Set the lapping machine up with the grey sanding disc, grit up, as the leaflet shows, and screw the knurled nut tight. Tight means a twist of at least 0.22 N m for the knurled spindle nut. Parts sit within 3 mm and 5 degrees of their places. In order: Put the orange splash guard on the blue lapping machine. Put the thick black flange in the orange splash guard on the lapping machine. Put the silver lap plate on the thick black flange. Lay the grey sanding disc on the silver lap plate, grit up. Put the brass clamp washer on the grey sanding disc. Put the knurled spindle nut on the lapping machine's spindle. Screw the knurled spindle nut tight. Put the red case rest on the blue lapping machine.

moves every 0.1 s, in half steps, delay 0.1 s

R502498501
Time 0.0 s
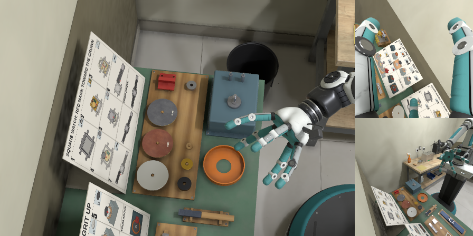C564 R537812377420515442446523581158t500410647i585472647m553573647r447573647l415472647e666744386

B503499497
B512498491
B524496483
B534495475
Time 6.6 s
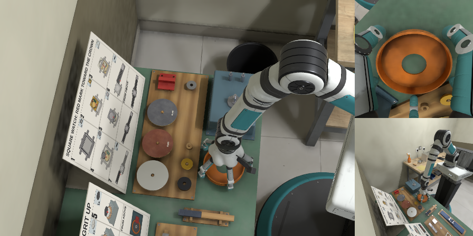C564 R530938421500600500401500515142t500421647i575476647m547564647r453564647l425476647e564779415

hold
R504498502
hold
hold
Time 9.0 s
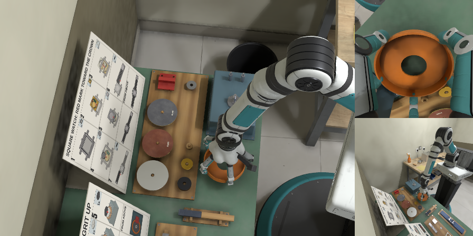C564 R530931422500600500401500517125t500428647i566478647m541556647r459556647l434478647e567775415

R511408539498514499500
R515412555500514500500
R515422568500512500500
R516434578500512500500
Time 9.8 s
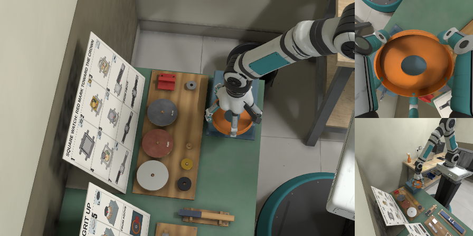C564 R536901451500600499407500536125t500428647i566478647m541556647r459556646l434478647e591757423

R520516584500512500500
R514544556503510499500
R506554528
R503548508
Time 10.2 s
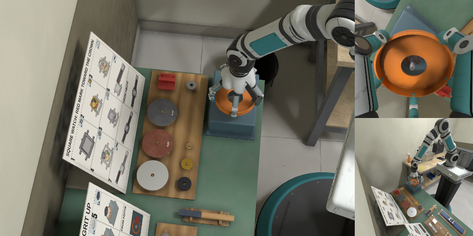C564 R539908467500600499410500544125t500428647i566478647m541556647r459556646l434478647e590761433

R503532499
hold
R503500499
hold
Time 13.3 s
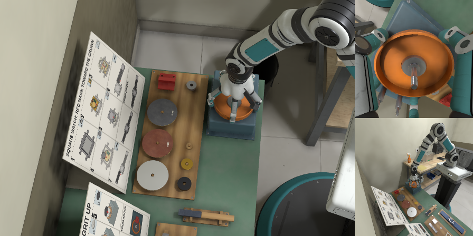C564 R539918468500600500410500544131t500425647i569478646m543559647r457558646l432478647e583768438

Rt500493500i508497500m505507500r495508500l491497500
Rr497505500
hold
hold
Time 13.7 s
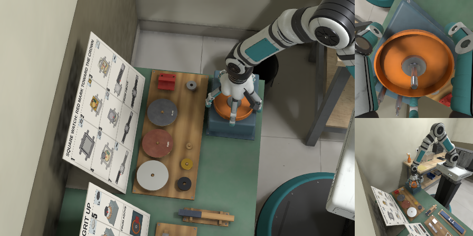C564 R539918468500600500410500544151t500416647i580474646m549568647r451568647l421474647e583768438

hold
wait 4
R503500499
R504500497
hold
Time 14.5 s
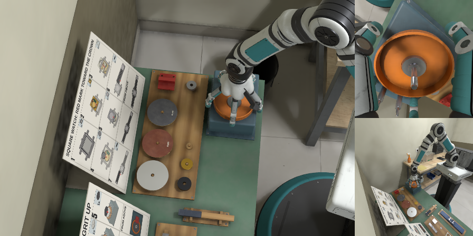C564 R539918468500600500410500544152t500416647i580474646m550568647r450568647l420474647e583768438

hold
R502472501t500501500i499501500r501499500l501500500
R499446497t500505500i495502500m497497500r503496500l504502500
R491432482t500508500i492503500m495494500r505494500l508503500
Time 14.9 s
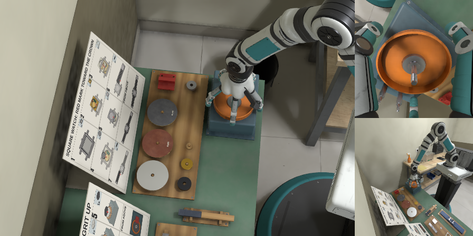C564 R539914468500600500410500544151t500416647i579474647m549568647r451567647l421474647e584767437

R479432462500496500500t500510500i490503500m494492500r506492500l510503500
R460456437500494500500t500509500i490503500m494491500r506492500l510503500
R448488417498494499500i490503500m494491500r506491500l510503500
R443510410498494499500t500505500i489503500m493491500r507491500l511504500
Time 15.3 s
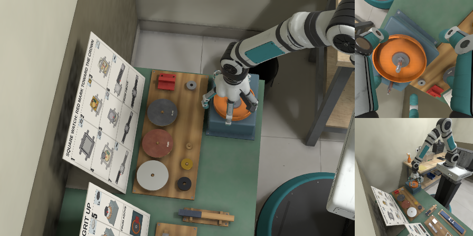C564 R532903457500600500409500541128t500428647i568478647m542558647r458558647l432478647e589760429

R443520413499494502500t500505500i489504500m493491500r507490500l511504500
R447526415499494502500t500507499i489504500m493491500r507490500l511504500
R447530415499494502500t500508499i489504500m493491500r507490500l511503500
R447534415499494502500t500508500i489504500m493490500r507491500l511503500
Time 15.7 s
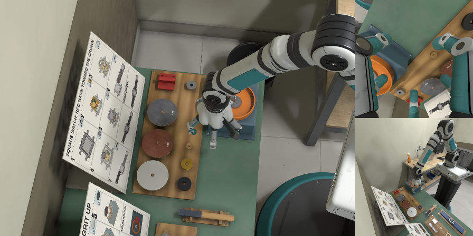C564 R519908437500600500407500537105t500435647i555482647m534548647r466547647l445482647e580764421

R446536416499494502500t500509500i489504500m493490500r507491500l511504500
R448538417497494501500t500509500i489504500m493490500r507490500l511504500
R449540420497494501500t500509500i489503500m493490500r507490500l511504500
R453544424499496502500t500510500i495501500m497495500r503496500l505501500
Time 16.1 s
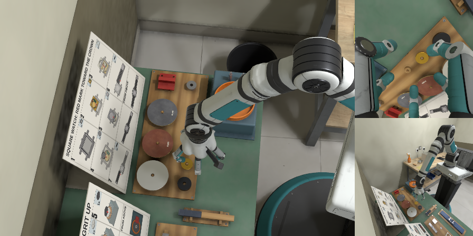C564 R507917418500600500406500533080t500446647i542487647m526536647r474536647l457486647e569772412

R459548432499496502500t500511500i495501500m497496500r503496500l505501500
R474544455499496502500t500511500
R488536480499496502500t500501500i495501499m497496499r503496499l505502499
R496518495t500504498i491503497m494492497r506492497l509503497
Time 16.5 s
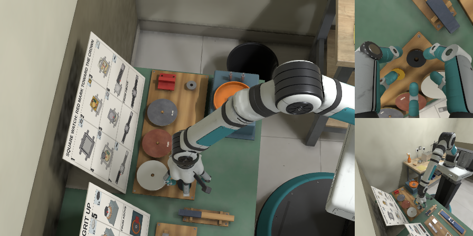C564 R499927406500600500405500530063t500458647i537488647m523531647r477531647l463488647e561782405

Rt500502500i501500500m500500499r500501500l500501500
Rt500503500i499501500m499499500r500499500l501500500
R504498500t500505499i495502499m497496499r503496499l505502499
R504502502t500501500i502499501m502502501r498502501l497499501
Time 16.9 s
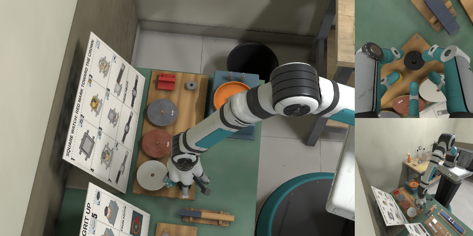C564 R498929405500600500404500529057t500460646i533489646m520528646r479528646l467489646e559784405

R502518501t500501501
R500534500
R503538499
R502528501
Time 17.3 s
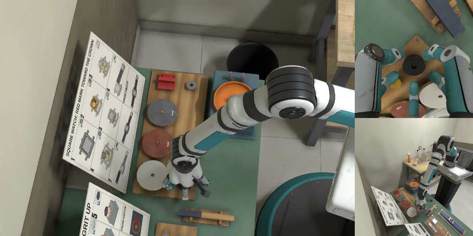C564 R498936405500600500404500529059t500462647i535488647m522530646r478530647l464489647e556789405

R502514501i501500500
hold
hold
hold
Rt500504500i497501500m498498500r502497500l504501500
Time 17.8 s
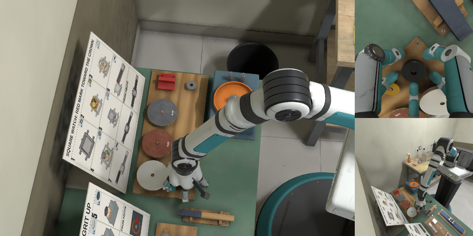C564 R498938405500600500404500529059t500462647i536488647m522530646r478530647l464488647e556790405

Rt500506500i495502500m497497500r503496500l505502500
Rt500506500m497496500r503496500
Rt500506500i495502500m497496500r503496500l505502500
Rt500506500i495501500m497496500r503496500l505501500
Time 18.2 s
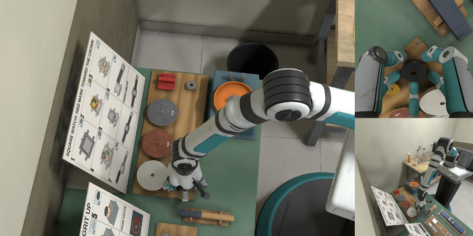C564 R498938405500600500404500529050t500468647i532490647m520527646r480527647l468490647e556790405

Rt500506500i495501500m497496500r503496500l505501500
Rt500506500i495501500m497496500r503496500l505501500
Rt500501500i495502500m497496500r503496500l505502500
Rt500500499i495502500m501500500r500500499l501500499
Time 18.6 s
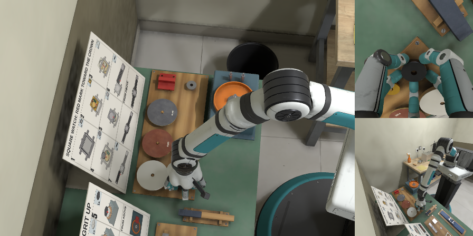C564 R498938405500600500404500529041t500473648i527491647m517524647r483523647l472491647e556790405

Rt500505498i497501498m498497498r503496498l505501498
Rt500510496i491503495m494492495r507491495l511503495
Rt500514495i486505493m490487493r510486493l517505493
Rt500511496i489504495m492489495r508488494l513504494
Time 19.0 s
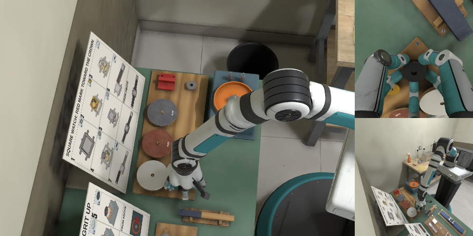C564 R498938405500600500404500529038t500475647i525492646m517523646r484523647l474492647e556790405

Rt500510496
hold
R504492502
R504480502
R506466505
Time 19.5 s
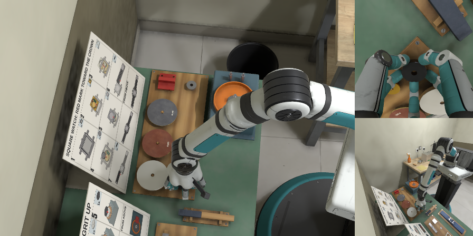C564 R498937405500600500404500529038t500475647i525492646m517523646r484523647l474492647e556790405

R512456513500502500500
R520450531500504500500i488504495m492489494r508488494l513504494
R533446550500504500500t500512495i487504494m491487493r509486493l515505493
R543444565500504500500t500513494i485505493m490486492r510485492l517505492
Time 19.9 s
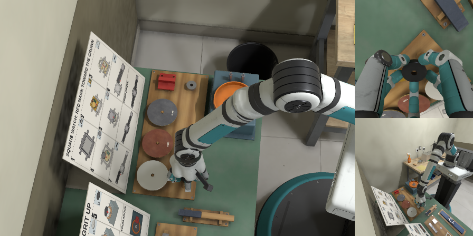C564 R501927410500600500405500531038t500475647i525492646m517523646r484523647l474492647e560783406

R549446572500506500500i484505492m489485492r510484492
R551452576500506500500
R551454576501506498500
R551454576501506498500
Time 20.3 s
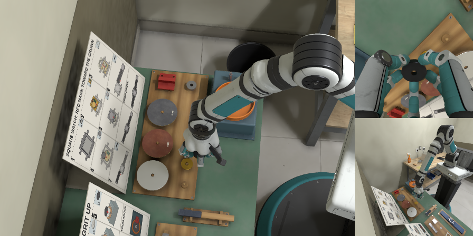C564 R513915428499600500407500536038t500475647i525492646m516523646r484522647l474492647e572770416

R551456576
R553460576500504500500
R552464578501506498500
R554468579501506498500
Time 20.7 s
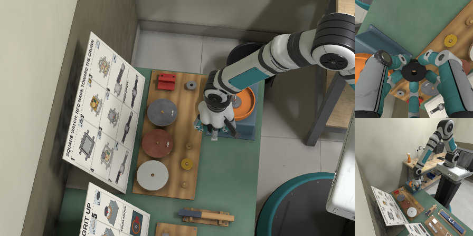C564 R523907442499600499408500539038t500475647i525492646m516523646r484522647l474492647e580764421

R553474581500506500500
R554484579
R551496576501504498500
R542506562501504498500
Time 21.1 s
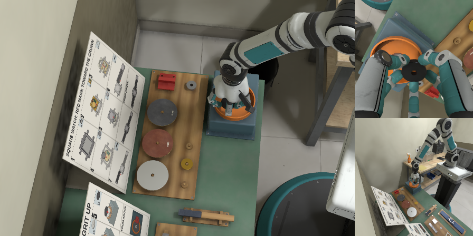C564 R534903460499600499409500542038t500475647i525492646m516523646r484522647l474492647e589760428

R527514539503504499500
R513514518
R506508505
hold
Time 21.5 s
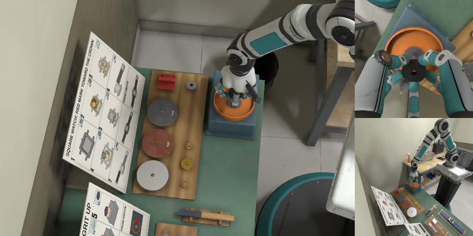C564 R539906468500600500410500544038t500475647i525492646m516523646r484522647l474492647e590761433

hold
hold
R503500499
R503502499
R501506498
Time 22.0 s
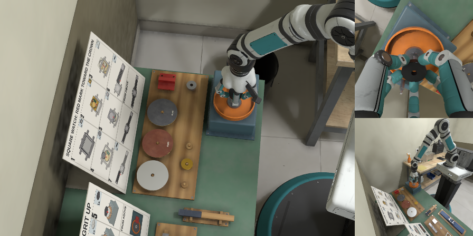C564 R540906467500600500410500544038t500475647i525492646m516523646r484522647l474492647e590761434

R501508498
R503508499
R504508502
R502510501
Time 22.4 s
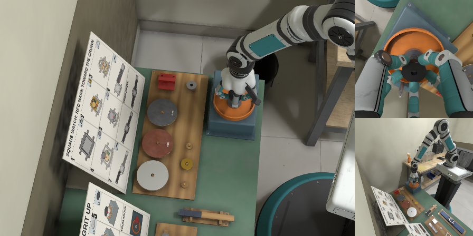C564 R539909467500600500410500544038t500475647i525492646m516523646r484522647l474492647e589762434

R502510501i485506492m489486492
R502508501
R503508499
R503508499
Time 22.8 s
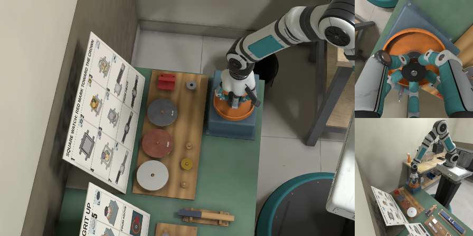C564 R539911467500600500410500544038t500475647i525492646m516523646r484522647l474492647e587764435

R503510499
R502510501
R502508501
R502508501
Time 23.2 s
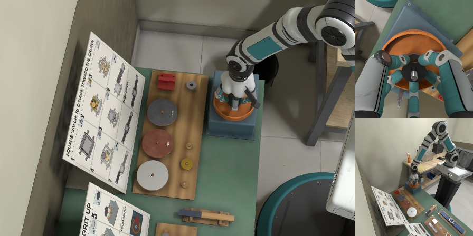C564 R539914467500600500410500544038t500475647i524492646m516523646r484522647l474492647e586765436

R502508501
R503510499
R503510499
R502508501
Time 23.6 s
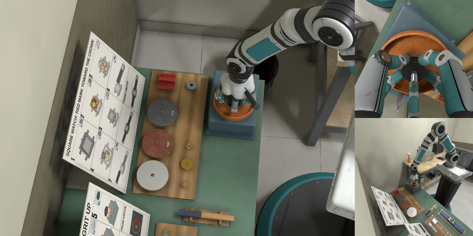C564 R539916467500600500410500544038t500475647i524492646m516523646r484522647l474492647e584767437

R502506501
R503504499
Ri485505493m491485492r510484491l517506491
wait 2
Rt500507497i492503496m495492496r505492496l509503496
R503498499t500501500i500501500m499500500r500500501l500500501
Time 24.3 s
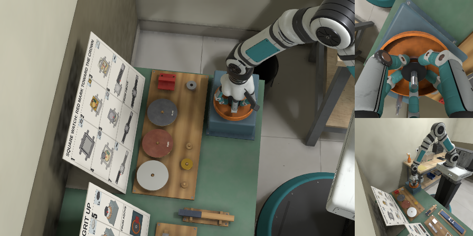C564 R539917467500600500410500544039t500474647i525492646m516523646r483523647l473492647e583768438

Rt500499500i501500500m500501500r500501500l499500500
R502494501
R502472501t500499499i501500499m500500499r500500499l500500499
R499448497t500499499m500501499r499500499l499499499
R484434483t500495500i504498500m503504500r497503500l496498500
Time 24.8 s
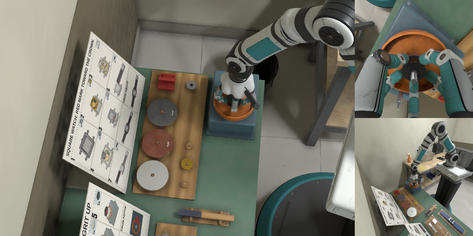C564 R539913467500600500410500544042t500472647i527492646m517524646r483524647l472491647e585766437

R464436468t500491500i508497501m505507501r495506500l493497500
R441460452t500489500i511496501m507508501r494508500l490497500
R425488439t500489500i512496500m508509500r494509500l489497500
R422506433t500489500i512496500m508509500r493510500l489496500
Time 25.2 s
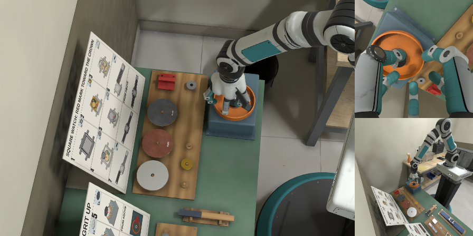C564 R529903459500600501410500544059t500463647i535489647m522531647r478530647l464489647e588761429

R423514431t500489500i512496500m507510500r493510500l489496500
R424518434t500489500i512496500m507510500r493510500l489496500
R425520435t500489500i511496500m507510500r493510500l489496500
R425524435t500489500i511496500m507510500r493510500l489496500
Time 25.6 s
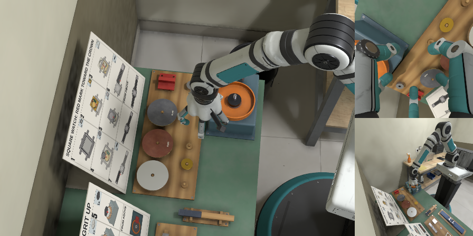C564 R511906444501600501410500544087t500449647i549484647m531542647r470541647l452484647e577767423

R425526435t500489500i511496500m507510500r493510500l488496500
R426528438i508498500m505506500r496506500l492498500
R426530438m502503500
R426532438m500500499
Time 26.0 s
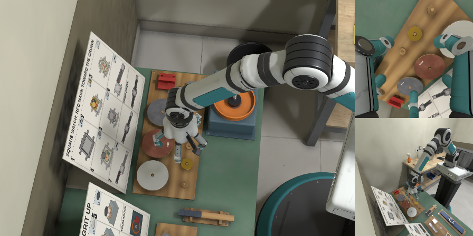C564 R494913429501600501410500544111t500437647i560480647m538552647r463551647l440480647e566776417

R428534439m500499500
R433536441
R440540449
R461538467
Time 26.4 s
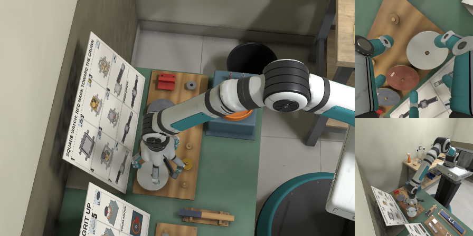C564 R478921416501600501410501544111t500437647i561481647m538552647r463552647l439480647e556790410

R483532485
R496516495
R502504501
R504498502499500502500
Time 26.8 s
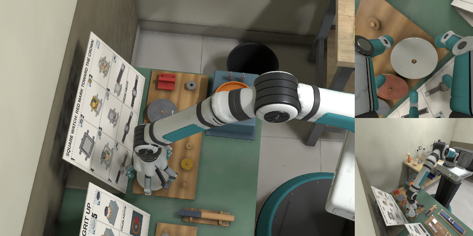C564 R473927412500600501410500544111t500437647i561481647m538552647r463552647l439480647e552799408

hold
R502500501
R502518501
R502534501
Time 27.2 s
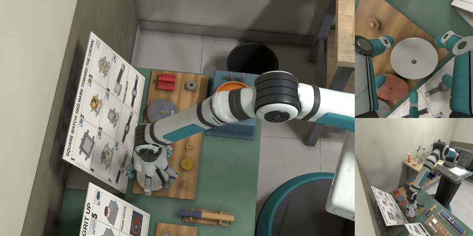C564 R473928412500600500410500544111t500437647i561481647m538552647r463552647l439480647e552799408

R502538501
R502528501
R504514502
hold
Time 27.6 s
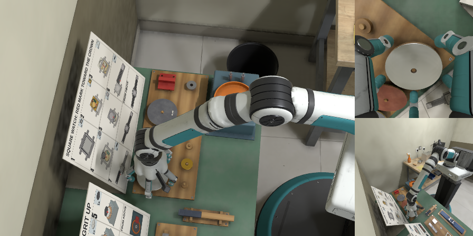C564 R473936412500600500410500544111t500437647i561481647m538552647r463552647l439480647e550804408

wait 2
Rt500503500i497501500m498498500r501498500l503501500
Rt500504500i495501500m497497500r502497500l504501500
Rm497497500l504501500
Rt500503500i495501500m497496500r503497500l504501500
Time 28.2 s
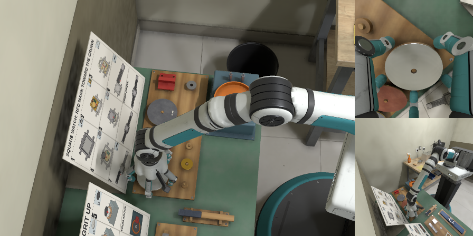C564 R473936412500600500410500544106t500440647i558481647m536550647r464550647l442481647e549805408

Rt500504500i495502500m497496500r503496500l504501500
Ri495502500m497496500l504501500
Rt500504500i495502500m497496500r503496500l505501500
Rt500505500i501500500m497496500r503496500l505502500
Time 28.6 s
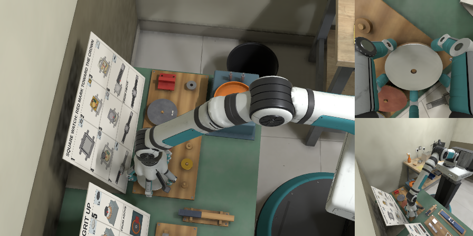C564 R473936412500600500410500544096t500444647i553483647m533545647r467546647l446482647e549805408

Rt500505500i501500500m497496500r500500499l500500499
Rt500502499i496501499m498497499r502497499l504501499
Rt500508498i487504498m493490498r507490498l512504498
Rt500514497i479507496m488483495r512482496l520507496
Rt500516497i479507496m487482495r513481496l522508496
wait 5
R504494502
hold
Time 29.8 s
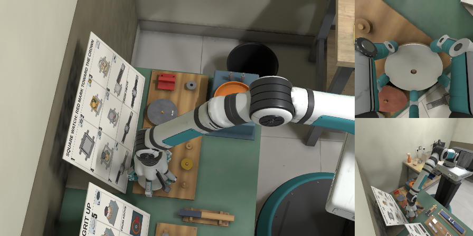C564 R473936412500600500410500544091t500447646i552483646m531543646r468544646l448483646e549805408

R502496501
hold
R502494501
R504484502
R505474503
